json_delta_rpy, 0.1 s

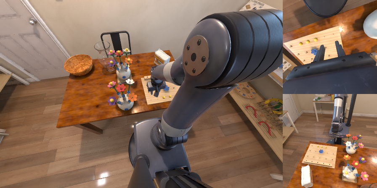R 343 2 167, 7 -6 -100, -5 100 -6, 37. Base. Head -8 60. Camera 7 145 745, 50 -7 -86, -13 -99 0

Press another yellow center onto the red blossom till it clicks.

{"arm": {"position": {"x": 3.4, "y": -16.3, "z": -15.5}, "rotation": {"roll": 0.3, "pitch": 0.7, "yaw": 0.0}}}
